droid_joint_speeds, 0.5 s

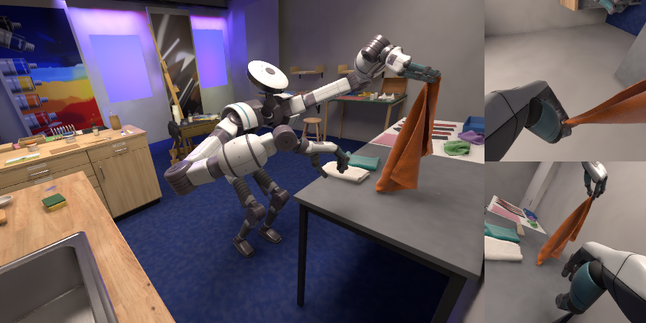R joints 91 68 -40 123 89 -51 -2, 690 -198 985, 25 29 -92, 59 71 39, 40, tips 21 28 153, 30 88 154, 6 88 154. L joints 151 42 -82 101 64 -57 -25, 872 95 1299, 87 28 -42, -31 95 0, 0, tips 19 -45 154, 25 -64 155, 5 -60 154. Torso joints 279. Base. Camera 1081 -957 1407, -72 57 -41, 65 76 -8

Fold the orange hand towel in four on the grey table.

[0.01, -0.02, -0.01, -0.01, -0.01, -0.01, 0.00, 0.67, 0.000, 0.000, 0.000, 0.000, 0.000, 0.000, 0.000, 0.000, 0.000, -0.01, 0.00, 0.00, -0.01, 0.00, 0.01, -0.02, 1.00, 0.000, 0.000, 0.000, 0.000, 0.000, 0.000, 0.000, 0.000, 0.000, 0.000, 0.029, 0.026, 0.002]
